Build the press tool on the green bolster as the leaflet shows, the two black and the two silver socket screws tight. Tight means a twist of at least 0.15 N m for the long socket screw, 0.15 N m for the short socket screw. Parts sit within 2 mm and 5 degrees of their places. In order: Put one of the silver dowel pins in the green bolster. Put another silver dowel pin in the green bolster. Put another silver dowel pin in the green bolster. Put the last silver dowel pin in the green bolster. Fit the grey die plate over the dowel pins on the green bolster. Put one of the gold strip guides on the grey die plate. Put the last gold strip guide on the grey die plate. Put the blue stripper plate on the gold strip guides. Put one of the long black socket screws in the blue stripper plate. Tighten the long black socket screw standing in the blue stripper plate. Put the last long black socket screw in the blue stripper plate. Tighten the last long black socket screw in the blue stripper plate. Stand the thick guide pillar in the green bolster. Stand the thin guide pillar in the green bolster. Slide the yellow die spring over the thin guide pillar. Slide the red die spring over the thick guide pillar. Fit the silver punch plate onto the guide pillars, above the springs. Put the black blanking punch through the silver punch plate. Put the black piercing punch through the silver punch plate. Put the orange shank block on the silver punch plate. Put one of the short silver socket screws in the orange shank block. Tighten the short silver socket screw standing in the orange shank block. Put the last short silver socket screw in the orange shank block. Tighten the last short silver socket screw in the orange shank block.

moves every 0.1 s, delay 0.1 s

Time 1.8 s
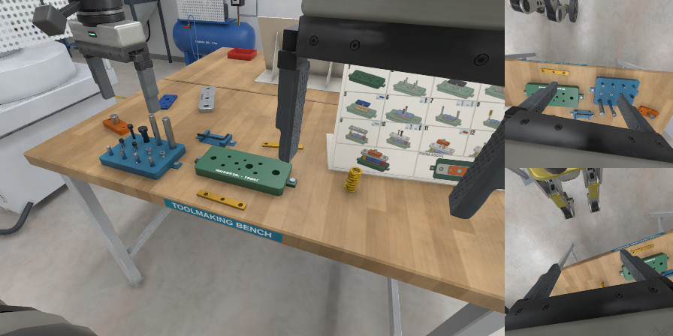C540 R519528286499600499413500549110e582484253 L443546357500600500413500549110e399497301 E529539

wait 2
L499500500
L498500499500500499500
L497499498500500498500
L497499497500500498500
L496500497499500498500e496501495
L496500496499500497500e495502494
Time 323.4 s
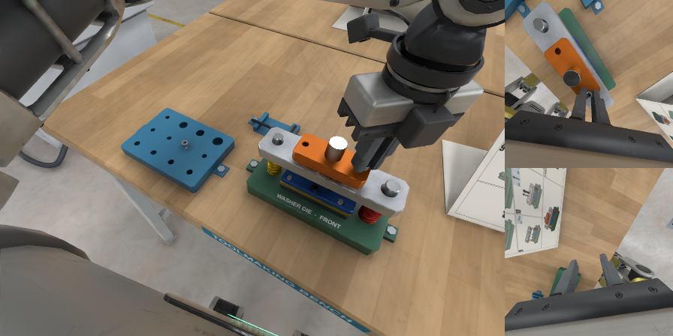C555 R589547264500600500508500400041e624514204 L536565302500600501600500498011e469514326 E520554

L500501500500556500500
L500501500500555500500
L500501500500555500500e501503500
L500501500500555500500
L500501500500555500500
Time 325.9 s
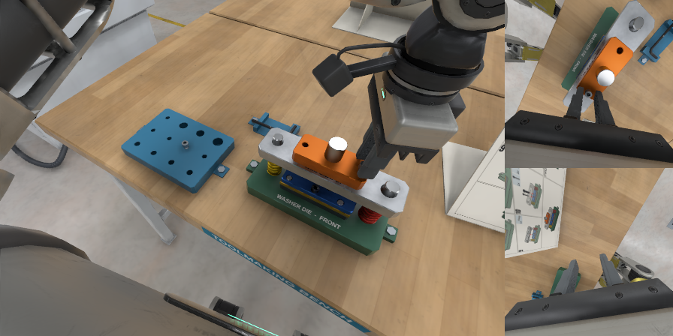C555 R589548264500600500508500400041e624514204 L536566302500600501499499600021e468507325 E520554

L500500500499447500500
L500500500500447500500
L500500500500446500500
L500500500500446500500e500489496
L500500500500447500500
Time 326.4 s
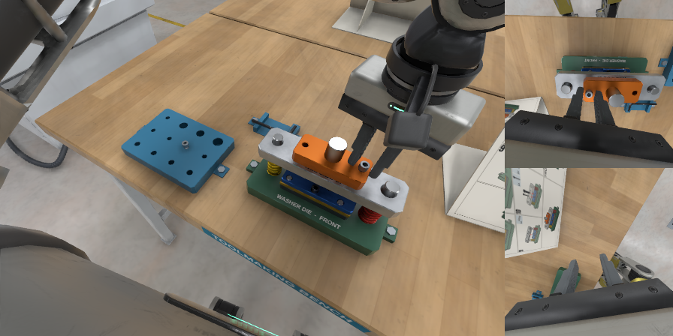C555 R589548264500600500508500400041e624514204 L536566302499600500420499561021e468504324 E520554

L500500500500447500500
L500500500500447500500e500489496
L500500500500447500500
L500499499500446500500
L500500499500446500500e500487494
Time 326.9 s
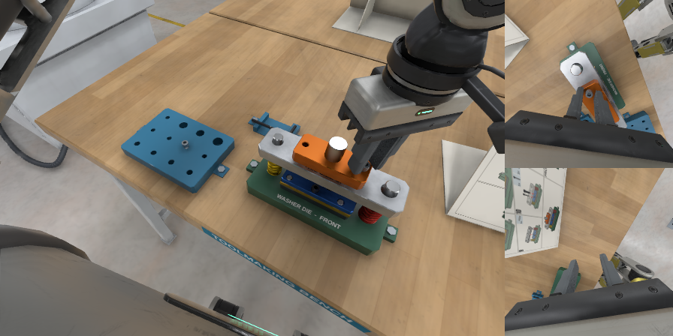C555 R589547264500600500508500400041e624514204 L536566302499600500406499465021e469497321 E520554

L500500500500451499500
L500500500500469500500
hold
hold
hold
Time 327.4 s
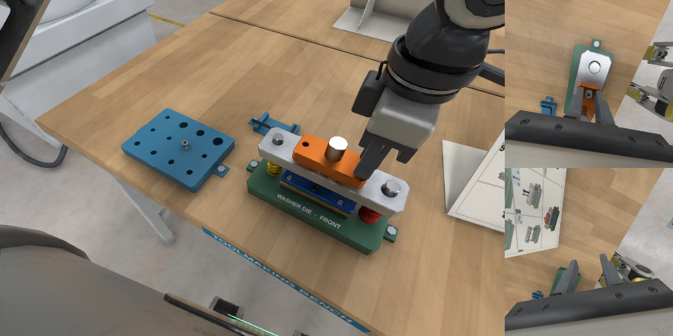C555 R589547264500600500508500400041e624514204 L536566301499600500449500414021e469493319 E520554

L500500500500523499479
L500500500500546499500e498510506
L500501500500555500500
L500501501500556500500
L500500501499555500500e499512505
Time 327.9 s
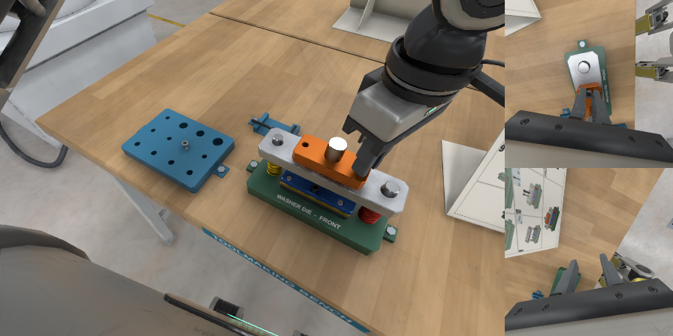C555 R589548264500600500508500400041e624514204 L536566301500600500412500453012e469497321 E520554

L500500501500555500500
L500500500500555500500
L500501500500555500500e500510503
L500501501500556500500
L501501501500556500500
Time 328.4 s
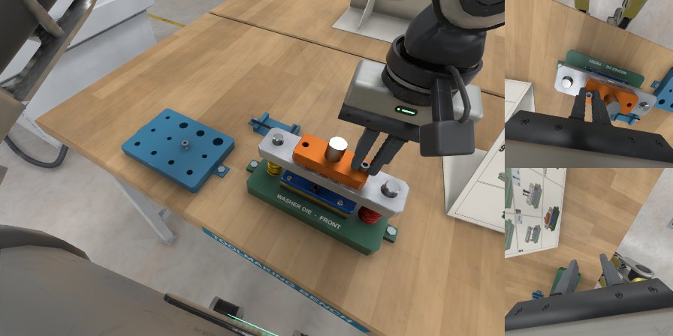C555 R589548264500600500508500400041e624514204 L536566301499600499415500552012e468503323 E520554

L501501500499555500500e500509503
L501501500499555499500
L501501500500556499500
L501501500500556499500e501506501
L501501500500555500500
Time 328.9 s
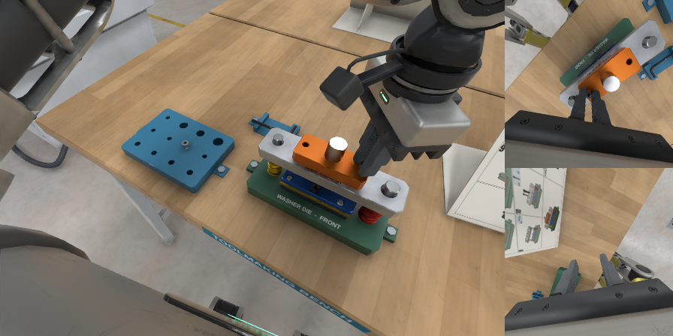C555 R589548264500600500508500400041e624514204 L536566302499600499503501600012e469509325 E520554

L501501500500555500500
L501500500499555499500
L501500499499556499500e500505501
L500500499500556499500
L500500499500555500500
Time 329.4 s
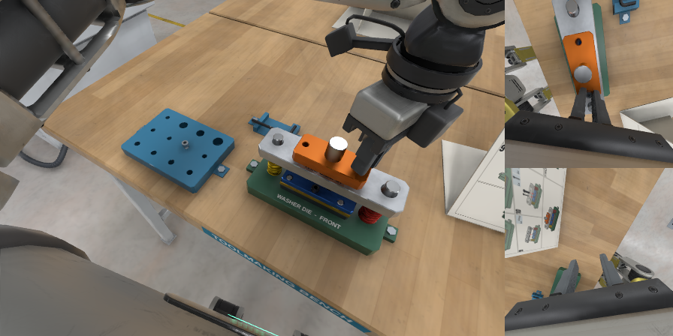C555 R589548264500600500508500400041e624514204 L536566302499600500588501548012e469512326 E520554

L500501500500555500500
L500501499500556500500
L500501499499556500500e499504501
L500501499499555500500
L500501500500555500500
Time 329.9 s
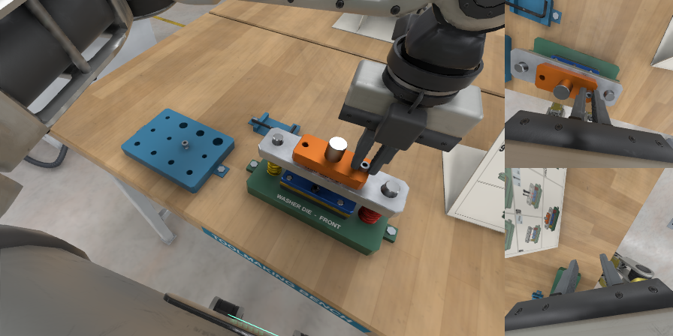C555 R589548264500600500508500400041e624514204 L536566302499600501585501448012e469516326 E520554

L500501500500556500500
L499501500499556500500e498504501
L499501500499549500500
L499501500500521500500
L499500500500489500510
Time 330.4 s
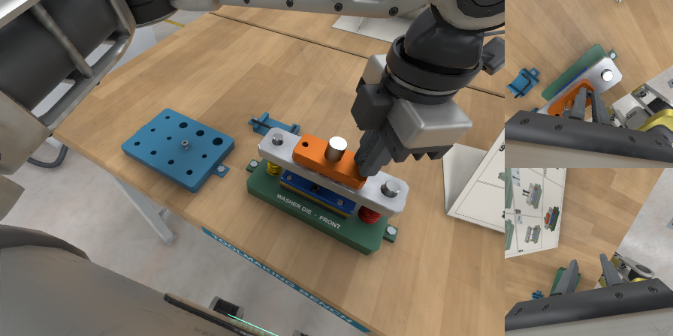C555 R589548264500600500508500400041e624514204 L536566301500600500498500400012e469518326 E520554

L499500500500465500509
L500500500500452500500e501494499
L501500500500447500500
L500500501500446501500
L500500500500446501500
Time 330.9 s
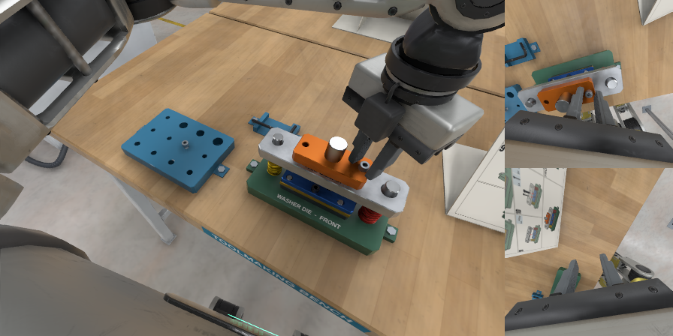C555 R589548264500600500508500400041e624514204 L536566301500600500559500419021e469517326 E520554

L500500500501447500500e500493499
L500499500501447500500
L500499500500446500500
L500500500500446500500e500493499
L500500500500447500500
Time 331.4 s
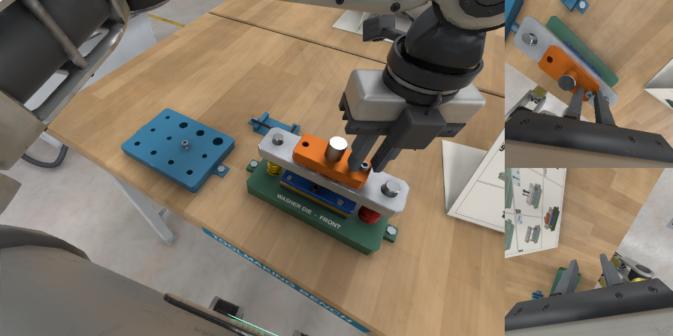C555 R589547264500600500508500400041e624514204 L536566301499600500600501507021e469514326 E520554

L500500500500447500500
L500500500500447500500e499494499
L500500500500446500500
L500500500500446501500
L500500500500447501500e500491498
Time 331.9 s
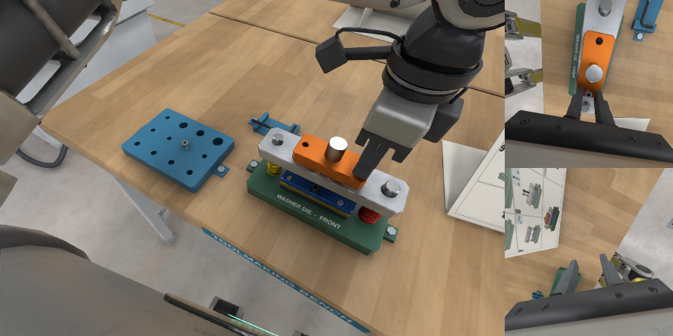C555 R589548264500600500508500400041e624514204 L536566301499600500548500588021e469510325 E520554

L500499500500447500500
L500499499500447500500
L500500500500447500500e499491498
L500500500500447500500
L500500500500446500500
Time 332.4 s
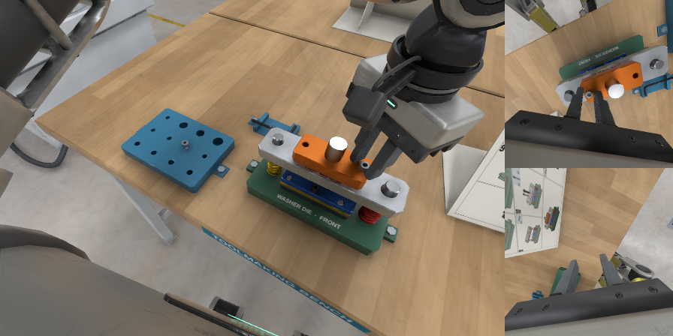C555 R589548264500600500508500400041e624514204 L536566301499600499451500587021e468506324 E520554

L500500500500446500500e501489496
L500500500500447500500
L500499500500447500500
L500500500500447500500
L500500500500447501500e501487495
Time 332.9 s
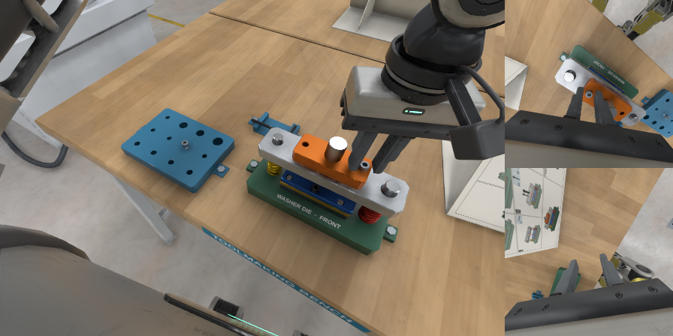C555 R589548264500600500508500400041e624514204 L536566301500600499400500506021e468501323 E520554

L500500500500446501500
L500499500501446500500
L500500500501451500500
L500500500500469500500
Le500495497
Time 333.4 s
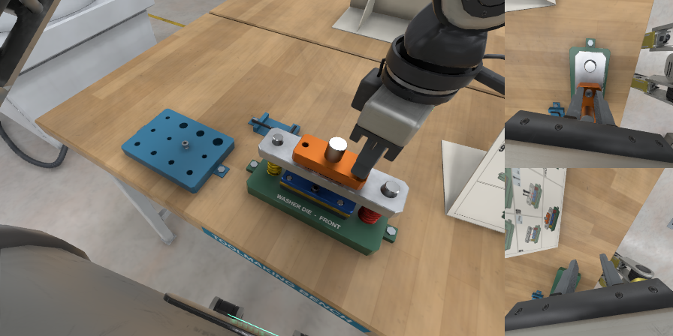C555 R589548264500600500508500400041e624514204 L536566302499600500445500417021e469494320 E520554

hold
hold
L500500500500523500479
L500500500500546500500
L500501500500555500500
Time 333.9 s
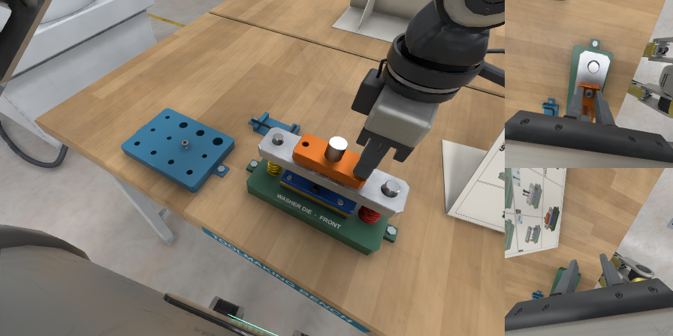C555 R589547264500600500508500400041e624514204 L536566301500600500437500422017e469494320 E520554

L500500500500555500500e499511505
L500500500500555500500
L500500500499556500500
L500500500499556500500e499510504
L500500500500555500500
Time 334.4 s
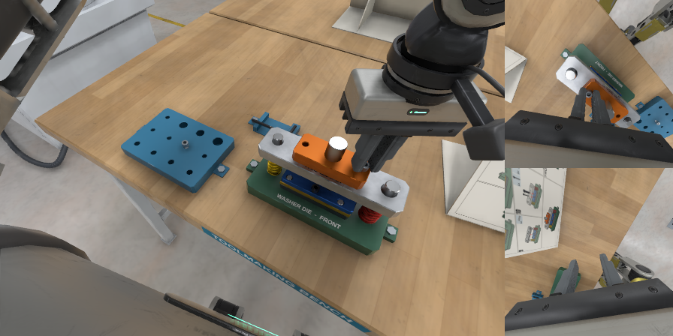C555 R589547264500600500508500400041e624514204 L536566301499600500401499515012e468501323 E520554

L500500500500555499500
L500500500500555500500
L500500500500555500500e501507502
L501501500500555500500
L501501500500556500500
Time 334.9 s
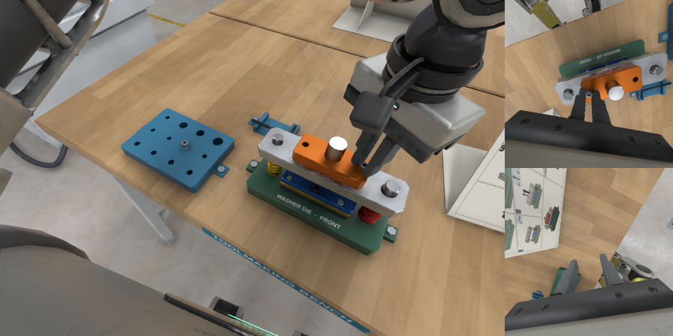C555 R589548264500600500508500400041e624514204 L536566301499600500462500593012e468507324 E520554

L501501500499556500500e499508502
L500501500499555500500
L500501500500555500500
L500501500500555499500
L500500500499555500500e500505501
